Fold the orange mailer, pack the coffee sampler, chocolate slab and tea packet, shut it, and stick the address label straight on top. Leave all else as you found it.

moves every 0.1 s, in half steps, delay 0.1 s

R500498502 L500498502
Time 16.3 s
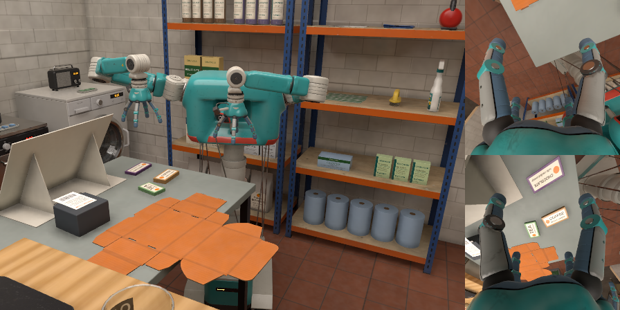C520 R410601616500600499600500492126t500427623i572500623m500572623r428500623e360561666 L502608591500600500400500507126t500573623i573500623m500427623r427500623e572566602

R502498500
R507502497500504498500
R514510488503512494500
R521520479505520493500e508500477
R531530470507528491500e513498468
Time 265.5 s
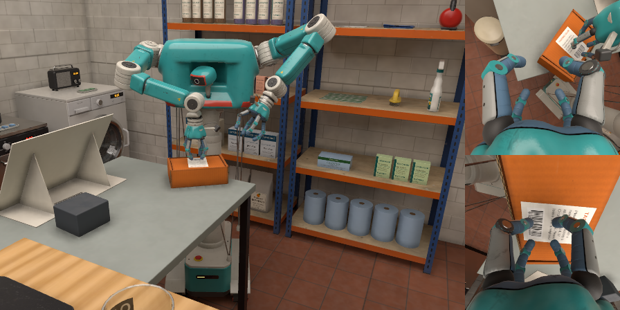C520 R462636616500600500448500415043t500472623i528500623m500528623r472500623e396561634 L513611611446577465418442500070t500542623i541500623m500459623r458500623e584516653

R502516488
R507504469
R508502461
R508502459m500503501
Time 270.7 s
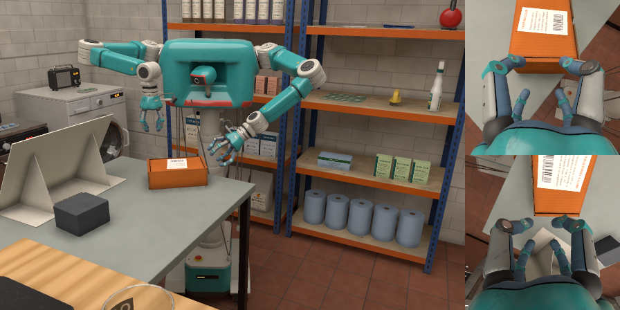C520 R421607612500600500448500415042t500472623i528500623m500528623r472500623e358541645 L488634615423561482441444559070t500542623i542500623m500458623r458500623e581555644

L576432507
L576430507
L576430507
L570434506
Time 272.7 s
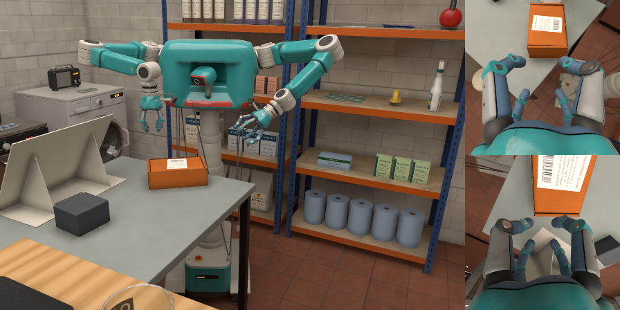C520 R421607612500600500448500415042t500472623i528500623m500528623r472500623e358542645 L510614616423561482442444559070t500542623i542500623m500458623r458500623e597535657

done
